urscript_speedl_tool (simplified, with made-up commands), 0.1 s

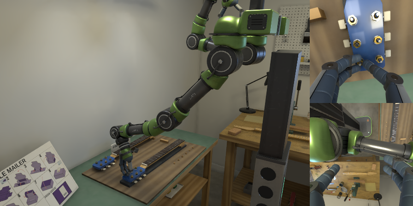R 435 -75 1463, 12 98 -13, -83 17 54, 90, tips 0 -54 146, 12 53 147, -12 53 147. L -153 746 1209, 0 100 2, 64 2 -77, 1, tips 0 11 145, 12 -8 146, -12 -8 146. Base. Camera 1672, 0 27 96, 100 -1 0

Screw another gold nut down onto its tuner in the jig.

right: speedl(in_tool([0.000, 0.000, 0.000, 0.00, 0.00, 0.00]), a=5)
right: rq_move(73)
right: set_thumb([0.000, 0.000, 0.000])
right: set_index([0.000, 0.000, 0.000])
right: set_middle([0.000, 0.000, 0.000])
left: speedl(in_tool([-0.007, -0.007, -0.002, 0.01, 0.05, 2.24]), a=5)
left: rq_move(255)
left: set_thumb([0.000, 0.000, 0.000])
left: set_index([0.000, 0.000, 0.000])
left: set_middle([0.000, 0.000, 0.000])
set_base([0.000, 0.000, 0.00])
